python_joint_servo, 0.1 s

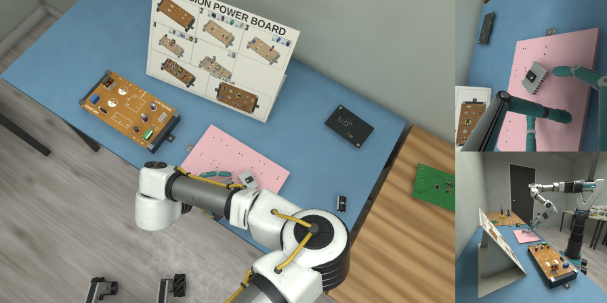R joints 86 56 -115 117 -146 100 134, 480 -424 58, 36 -69 -64, -29 57 -77, 82, tips 0 54 154, 38 22 199, -39 22 200. Torso joints 352. Base. Camera 235 -358 983, 34 -4 -94, -3 -100 3
arm.servo_j([1.499, 0.975, -2.006, 2.034, -2.553, 1.738, 2.337])
arm.gripper.move(0.082)
arm.move_thumb(0.000, 0.054, 0.154)
arm.move_index(0.038, 0.022, 0.199)
arm.move_middle(-0.039, 0.022, 0.200)
torso.move(0.352)
base.move(0.000, 0.000, 0.000)

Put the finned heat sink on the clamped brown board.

arm.servo_j([1.498, 0.981, -2.008, 2.025, -2.558, 1.723, 2.329])
arm.gripper.move(0.083)
arm.move_index(0.038, 0.023, 0.199)
